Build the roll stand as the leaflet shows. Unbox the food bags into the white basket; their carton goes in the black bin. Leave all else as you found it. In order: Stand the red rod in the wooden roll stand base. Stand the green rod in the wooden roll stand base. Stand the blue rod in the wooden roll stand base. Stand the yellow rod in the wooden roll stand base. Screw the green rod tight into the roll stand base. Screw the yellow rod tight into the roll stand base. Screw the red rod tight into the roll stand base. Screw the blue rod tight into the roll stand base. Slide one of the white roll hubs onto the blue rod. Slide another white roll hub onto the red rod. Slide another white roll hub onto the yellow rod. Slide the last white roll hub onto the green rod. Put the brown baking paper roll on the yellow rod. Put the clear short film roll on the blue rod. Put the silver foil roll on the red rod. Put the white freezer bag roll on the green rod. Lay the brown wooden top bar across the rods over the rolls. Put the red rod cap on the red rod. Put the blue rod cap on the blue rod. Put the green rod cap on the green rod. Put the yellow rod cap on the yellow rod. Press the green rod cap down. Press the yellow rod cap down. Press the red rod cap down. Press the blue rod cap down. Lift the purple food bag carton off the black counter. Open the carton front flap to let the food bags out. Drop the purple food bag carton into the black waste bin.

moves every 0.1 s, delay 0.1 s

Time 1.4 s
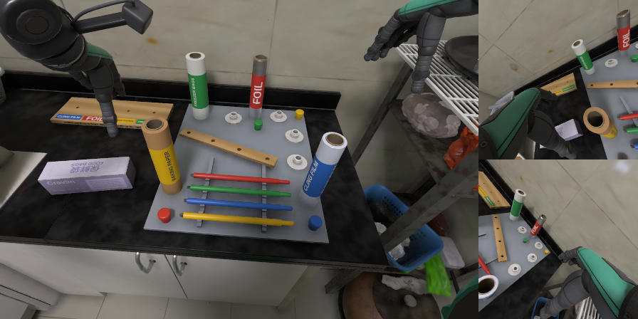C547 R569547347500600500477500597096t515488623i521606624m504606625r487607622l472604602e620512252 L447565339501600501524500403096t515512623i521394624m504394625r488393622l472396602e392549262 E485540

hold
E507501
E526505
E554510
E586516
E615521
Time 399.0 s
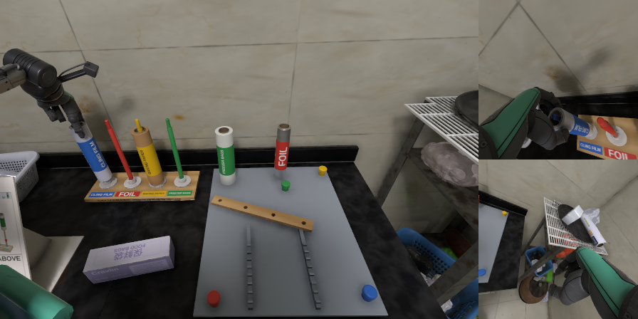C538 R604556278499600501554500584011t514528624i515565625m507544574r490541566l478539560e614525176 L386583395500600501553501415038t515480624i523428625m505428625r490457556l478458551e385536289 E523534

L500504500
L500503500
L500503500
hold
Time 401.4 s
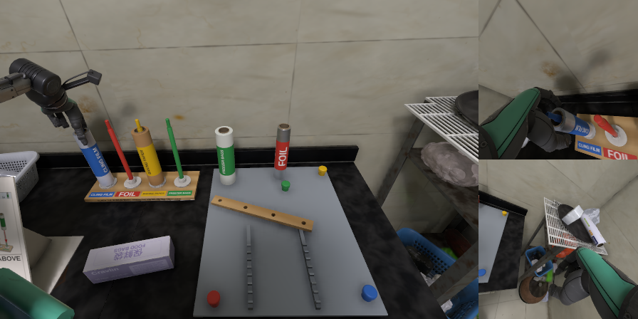C538 R604557278499600501554500584011t514528624i515565625m507544574r490541566l478539560e614525176 L386587395500600501553501415060t515490624i524416625m506415626r490459563l478461557e385537289 E523534

L500475500r500502503l501501504
L505457500r500500502
L518452500500503500500t500499500r500500502
L534460501500506500500
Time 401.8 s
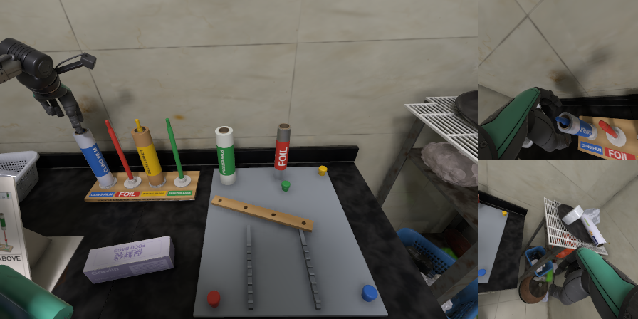C538 R604556278499600501554500584011t514528624i515565625m507544574r490541566l478539560e614525176 L390571395500600501550501414057t515489624i524417625m506418626r490460566l479461560e385535290 E523534

L547475502500508500500
L555488503500510500500
L558496503499510500500
L559498503499510500500
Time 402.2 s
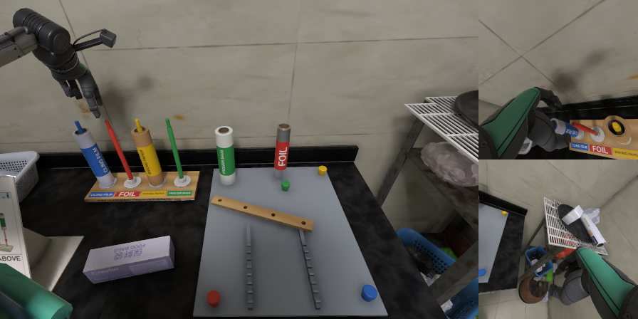C538 R603557278499600501554500584011t514528624i515565625m507544574r490541566l478539560e614525176 L410566396500600501540501408057t515489624i524417625m506418626r490460566l479461560e388533294 E523534

L559499503500510500500e513490515
L559499502500510500500e514489515
L559499502500510500500e517489516
L559501502500510500500e519491518
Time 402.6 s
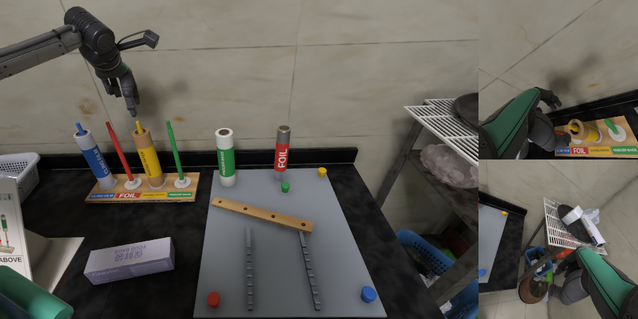C538 R604557278499600501554500584011t514528624i515565625m507544574r490541566l478539560e614525176 L434567397500600501527501404057t515489624i524417625m506418626r490460566l479461560e395529301 E523534

L558500504500510500500
L558500504500511499500
L558502503500511499500
L558503502500510500500
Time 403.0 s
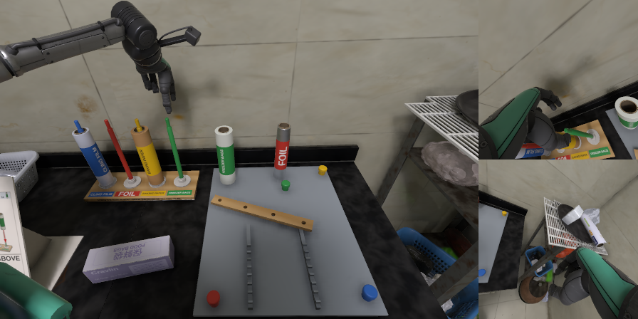C538 R603556278499600501554500584011t514528624i515565625m507544574r490541566l478539560e614525176 L458566397500600501512501401057t515489624i524417625m506418626r490460566l479461560e404525308 E523534

L558504502500510500500e529494518
L559504503501510500500e531494517
L558504503501510500500e533495516
L558505502500510499500e535497515
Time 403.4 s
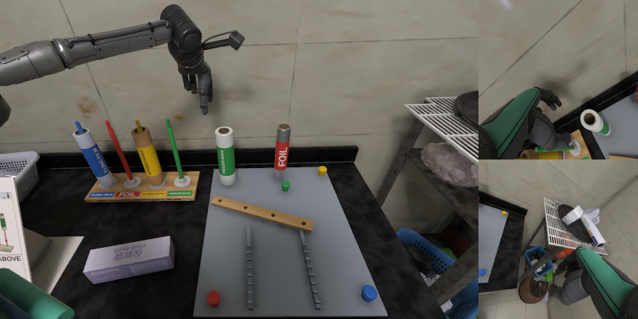C538 R604557278499600501554500584011t514528624i515565625m507544574r490541566l478539560e614525176 L483568398500600501497501400057t515489624i524417625m506418626r490460566l479461560e418523316 E523534

L558504502500510499500e537499514
L559503503501510500500e541499513
L559504503501510500500e544501511
L558504503500510500500e546503508
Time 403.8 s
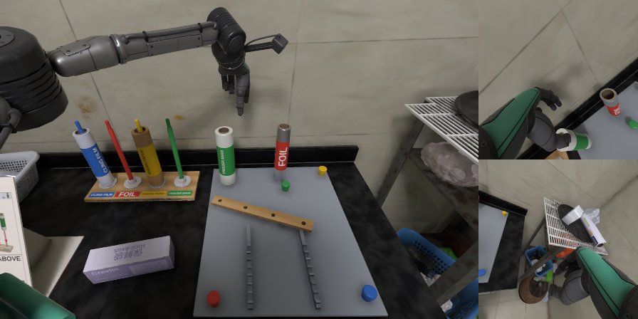C538 R603557278499600501554500584011t514528624i515565625m507544574r490541566l478539560e614525176 L510570398500600501481501402057t515489624i524417625m506418626r490460566l479461560e435523321 E523534

L557506502500510500500e548505506
L554506502501509499500
L541514501501507499500
L526518502501505500500
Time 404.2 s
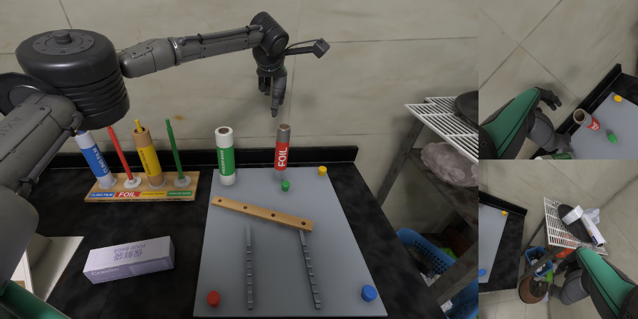C538 R603557278499600501554500584011t514528624i515565625m507544574r490541566l478539560e614525176 L528574398500600500471501404057t515489624i524417625m506418626r490460566l479461560e453526322 E523534

L511518502
L502515501
L498510500
L499507499
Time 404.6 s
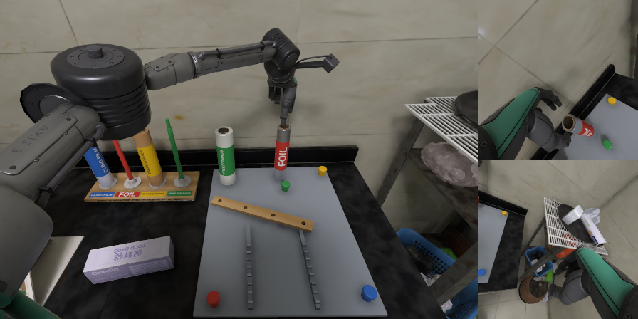C538 R604557278499600501554500584011t514528624i515565625m507544574r490541566l478539560e614525176 L531580399500600501469501405057t515489624i524417625m506418626r490460566l479461560e456529322 E523534

hold
L500501500
hold
hold
L500512499
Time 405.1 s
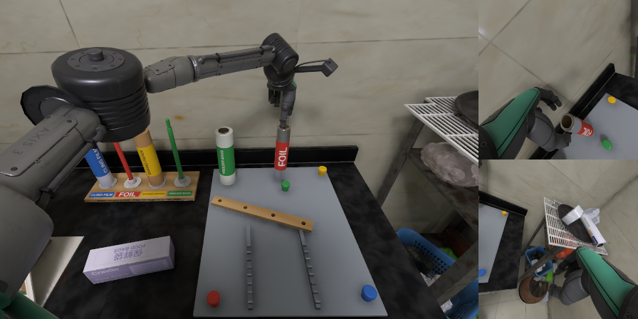C538 R604557278499600501554500584011t514528624i515565625m507544574r490541566l478539560e614525176 L531581399500600501469501405057t515489624i524417625m506418626r490460566l479461560e456530322 E523534

L500524498
L500526499
L500518500
L500509500
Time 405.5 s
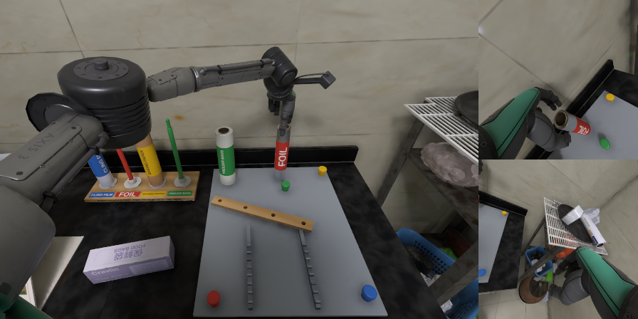C538 R604557278499600501554500584011t514528624i515565625m507544574r490541566l478539560e614525176 L532590398500600501469501405057t515489624i524417625m506418626r490460566l479461560e456534322 E523534

hold
hold
L500501500t500498500i500503500m500503500
L500502500t500492500i500508500m500509500
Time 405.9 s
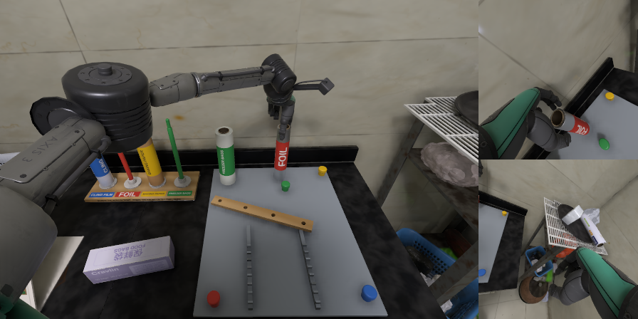C538 R604557278499600501554500584011t514528624i515565625m507544574r490541566l478539560e614525176 L532591398500600501469501405056t515489624i524418625m506418626r490460566l479461560e456534322 E523534

L500502500t500488500i500512500m500512500
Lt500489500i500512500m500513500
Lt500490500i500505500m500506500
Lt500502500i500502500m500500499
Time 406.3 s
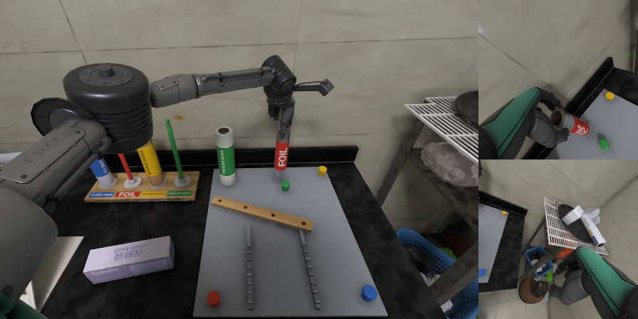C538 R604557278499600501554500584011t514528624i515565625m507544574r490541566l478539560e614525176 L532592398500600501469501405035t515479625i524430626m506429626r490460566l479461560e456534322 E523534

L500498500t500496499m500503499r500500499
L500490500t500492498i499504499m500506498r500500497l500500498e501492500
L499479500t501487497i499505499m500507498l501500497
L495464499500499499500r500500497
L488453498i500506499m500508498r500500497l501499497
